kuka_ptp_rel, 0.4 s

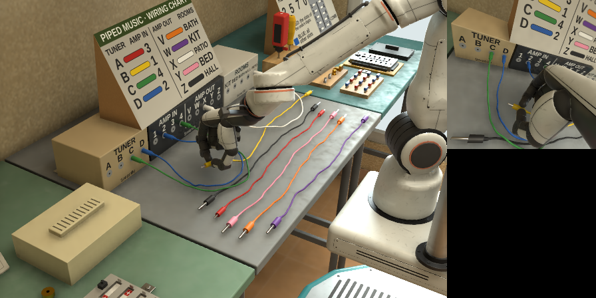R joints -36 -9 135 -61 41 90, 489 210 43, 9 17 -98, 92 -39 1, 0, tips 24 53 154, 26 78 156, 9 64 90, -14 59 80, -31 59 73. Torso joints 317. Base. Camera -146 1181 800, 45 -73 -52, -85 -53 0

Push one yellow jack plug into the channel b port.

PTP_REL {A1 -13.14, A2 10.33, A3 -15.54, A4 -2.68, A5 19.58, A6 5.77}
GRIP(0.5)
SET_ring({ring_x -0.7, ring_y 1.1, ring_z -0.5})
